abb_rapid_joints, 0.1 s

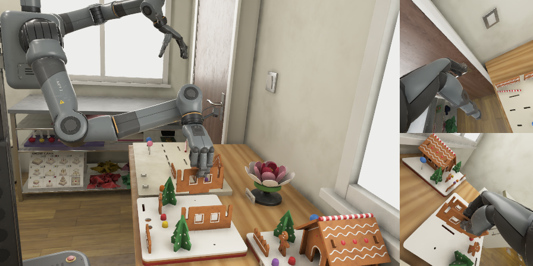R joints 6 32 11 94 -8 -104 83, 445 -588 146, 0 -3 -100, -15 -99 3, 2, tips 17 36 123, 24 54 124, 6 54 124, -14 43 56. L joints 98 54 -70 88 -104 80 -124, 606 36 429, 0 0 -100, -100 0 0, 96, tips 17 13 122, 29 -106 123, 6 -107 125, -18 -107 121. Torso joints 769. Base. Camera 28 -1312 513, 46 84 -29, 88 -46 8
T_ROB_R: MoveAbsJ [5.6,32.2,11.4,94.3,-8.4,-103.5,82.8], vmax, fine, tool0;
T_ROB_R: g_MoveTo 1.5;
T_ROB_R: Set_thumb [17.1,35.9,122.8];
T_ROB_R: Set_index [24.1,53.6,124.5];
T_ROB_R: Set_middle [5.6,54.3,123.9];
T_ROB_R: Set_ring [-13.5,42.6,56.4];
T_ROB_L: MoveAbsJ [98.1,54.4,-70.3,88.0,-104.1,79.6,-123.6], vmax, fine, tool0;
T_ROB_L: g_MoveTo 96.0;
T_ROB_L: Set_thumb [16.9,12.6,122.0];
T_ROB_L: Set_index [29.1,-106.0,123.5];
T_ROB_L: Set_middle [5.6,-106.9,124.6];
T_ROB_L: Set_ring [-18.0,-107.0,121.0];
Set_torso [769.5];
Set_base [0.0,0.0,0.0];

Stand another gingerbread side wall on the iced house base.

T_ROB_R: MoveAbsJ [5.7,30.7,10.7,89.2,-10.3,-100.6,86.8], vmax, fine, tool0;
T_ROB_R: g_MoveTo 0.2;
T_ROB_R: Set_thumb [18.0,46.2,119.4];
T_ROB_R: Set_index [23.1,47.6,122.5];
T_ROB_R: Set_middle [5.6,51.2,122.0];
T_ROB_R: Set_ring [-13.4,42.6,56.4];
T_ROB_L: MoveAbsJ [98.0,54.5,-70.3,88.1,-104.1,79.6,-123.7], vmax, fine, tool0;
